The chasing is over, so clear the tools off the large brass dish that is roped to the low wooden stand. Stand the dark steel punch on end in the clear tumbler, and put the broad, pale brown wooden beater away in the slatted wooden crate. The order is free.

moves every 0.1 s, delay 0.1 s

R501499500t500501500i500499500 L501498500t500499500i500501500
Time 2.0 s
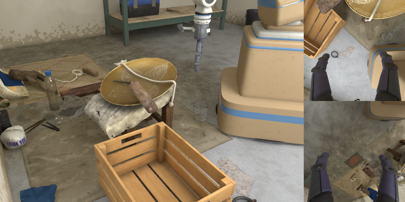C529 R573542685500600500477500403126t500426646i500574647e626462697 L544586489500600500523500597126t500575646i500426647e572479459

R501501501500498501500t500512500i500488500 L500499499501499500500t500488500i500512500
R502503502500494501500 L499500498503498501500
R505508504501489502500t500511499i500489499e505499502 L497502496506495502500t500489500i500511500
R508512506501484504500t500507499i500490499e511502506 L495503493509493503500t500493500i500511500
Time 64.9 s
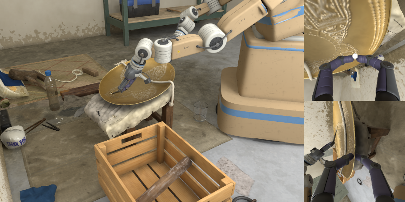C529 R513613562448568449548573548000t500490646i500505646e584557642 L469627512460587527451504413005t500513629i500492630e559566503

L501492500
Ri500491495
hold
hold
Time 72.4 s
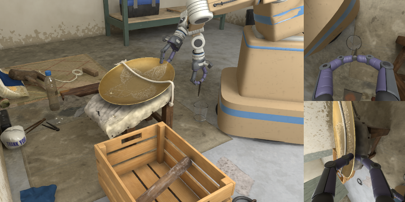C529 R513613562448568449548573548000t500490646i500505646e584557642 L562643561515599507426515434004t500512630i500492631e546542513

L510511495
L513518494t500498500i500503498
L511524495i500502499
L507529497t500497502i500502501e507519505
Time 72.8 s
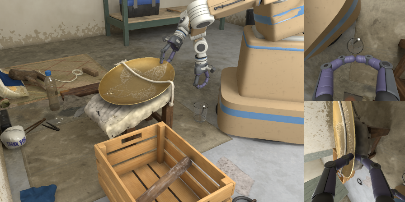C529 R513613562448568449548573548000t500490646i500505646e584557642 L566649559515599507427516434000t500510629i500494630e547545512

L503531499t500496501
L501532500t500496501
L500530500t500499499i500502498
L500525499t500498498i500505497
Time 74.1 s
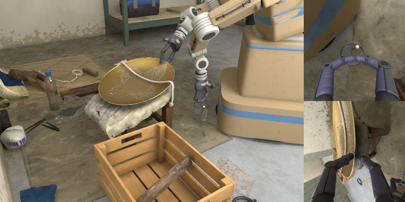C529 R513613562448568449548573548000t500490646i500505646e584557642 L567668559515599507427515434000t500508630i500495631e554559517

L500493500t500500499i500500499
Rt500508497i500493497 L500487500t500502500i500496500
Rt500503499i500497499 L500479499t500515500i500482500
Rt500499500i500501500 L499473497t500525503i500470504
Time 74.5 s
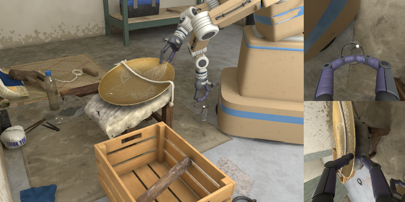C529 R513613562448568449548573548000t500490646i500505646e584557642 L567665559515599507427515434000t500510630i500493631e552556515

Rt500497500i500503500 L497467492t500527508i500470508
Rt500496499i500505500 L495464485t500517506i500480507
Rt500488499i500514500 L493462479
Rt500488499 L492460476t500501501i500498501e490470474
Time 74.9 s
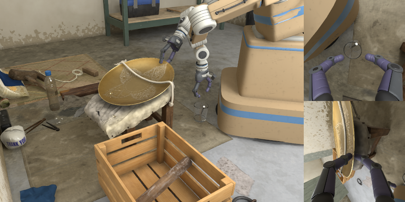C529 R513613562448568449548573548004t500486647i500508646e584557642 L566653555514599507427515434056t500536636i500464637e548549509

Rt500493500 L491459475e492467473
Rt500499500i500505501 L491459474
Rt500502500 L492462476
Rt500502500 L493466478t500501500
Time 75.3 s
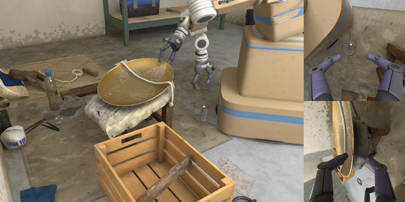C529 R513613562448568449548573548026t500476646i500519646e584557642 L562637545514599507426515434059t500537637i500462638e545536497

L495474483t500501501
L497482490
L498490496
hold
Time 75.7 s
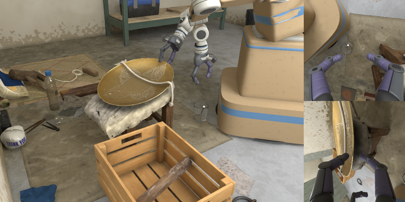C529 R513613562448568449548573548026t500478646i500521647e584557642 L560626538514599507427515434060t500538638i500462638e546528488

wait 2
L501499500
hold
L500500500
hold
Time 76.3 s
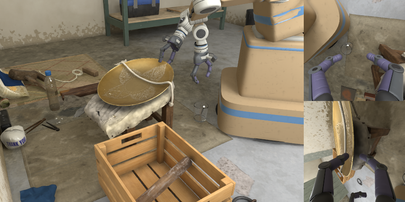C529 R513613562448568449548573548025t500478646i500521647e584557642 L560626537515599507426515434060t500538638i500462638e546527488

hold
hold
R504495503t500496500i500505500
R507491506
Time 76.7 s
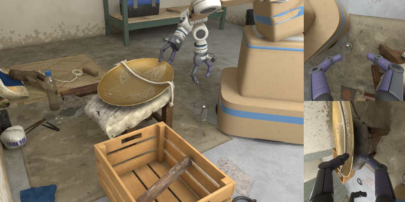C529 R513613562448568449548573548026t500478646i500521647e584557642 L560626537515599507427515434060t500538638i500462638e546528488

R510487509t500496500
R511483511
R513479514
R515476516
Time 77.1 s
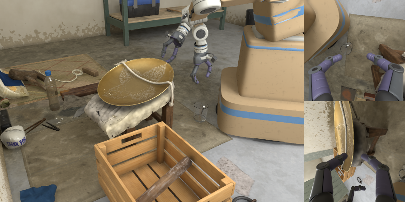C529 R517608566448568449548573548035t500474646i500525647e584557649 L560626537515599507426515434060t500538638i500462638e546528488

R516474518
R515474518
R511480514
R507488508
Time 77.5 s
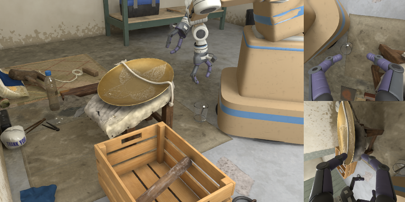C529 R523598573447568449548573548035t500474646i500526647e584556658 L560626537515599507426515434060t500538638i500462638e546528488

R504493503
hold
hold
hold
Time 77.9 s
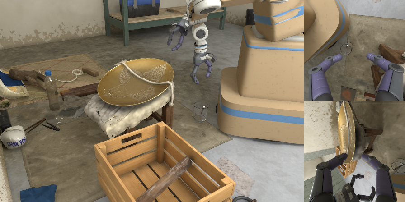C529 R524596575448568449548573548035t500474646i500526647e584555661 L560626537515599507427515434060t500538638i500462638e546528488

hold
hold
hold
hold
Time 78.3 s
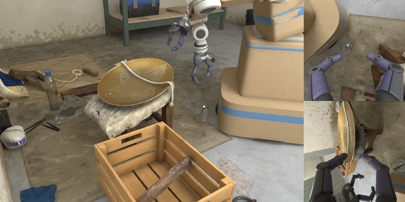C529 R524596575448568449548573548035t500474646i500526647e584555661 L560626537515599507426515434060t500538638i500462638e546528488

hold
hold
hold
hold
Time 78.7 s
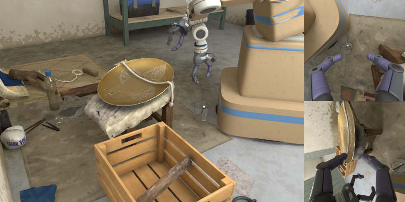C529 R524596575448568449548573548035t500474646i500526647e584555660 L560626537515599507426515434060t500538638i500462638e546528488

done
